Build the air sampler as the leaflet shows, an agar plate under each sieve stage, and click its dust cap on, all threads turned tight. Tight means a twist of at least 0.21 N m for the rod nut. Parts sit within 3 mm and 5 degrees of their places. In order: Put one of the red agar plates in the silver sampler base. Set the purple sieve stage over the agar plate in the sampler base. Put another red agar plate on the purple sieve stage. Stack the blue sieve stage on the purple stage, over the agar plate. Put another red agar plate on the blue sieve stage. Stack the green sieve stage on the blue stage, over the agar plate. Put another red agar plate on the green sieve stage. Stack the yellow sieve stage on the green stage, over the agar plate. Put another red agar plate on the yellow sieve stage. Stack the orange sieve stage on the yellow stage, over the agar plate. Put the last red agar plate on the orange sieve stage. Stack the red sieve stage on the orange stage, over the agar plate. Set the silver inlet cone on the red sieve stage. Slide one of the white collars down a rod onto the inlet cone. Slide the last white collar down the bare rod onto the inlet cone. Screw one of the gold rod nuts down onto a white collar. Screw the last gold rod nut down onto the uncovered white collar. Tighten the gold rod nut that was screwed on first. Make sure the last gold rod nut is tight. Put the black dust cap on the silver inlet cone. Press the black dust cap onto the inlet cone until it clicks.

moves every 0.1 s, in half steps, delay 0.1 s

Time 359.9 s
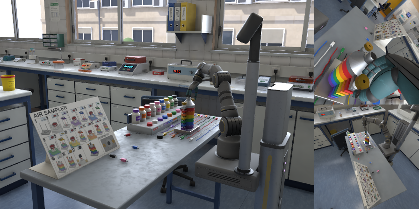C513 R557599711501600500425501433037t512515605i518564606m503564606e588559654

hold
Rt501505500i500495500m500496500
Rt501507500i500493500m500494500
Ri500493500m500494500
Rt500506499i500492499m500494499
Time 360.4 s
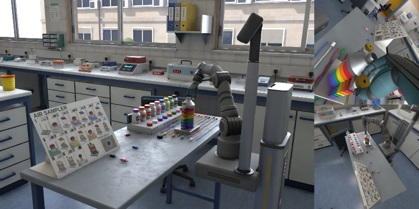C513 R557599711501600500425501434026t513520605i518558606m503559606e588559654

Rt500501499i500497499m500494499
Rt500504499i500495499m500498499
Rt501512497i499491498m500497499
Rt501519495i499487496m500495498
R500500500500510500500t501520494i499486496m500494498
R498500499500550500500i499486495
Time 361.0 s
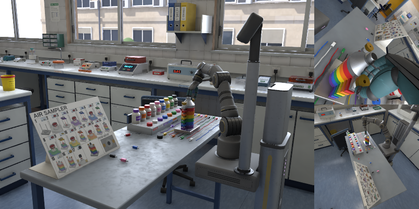C513 R557599711501600500425501434022t513522604i518556606m503557605e588559654

R496500499500592500500
R496498501502622501500m501494498
R496498501502630501500i499487496
R497500501500632500500
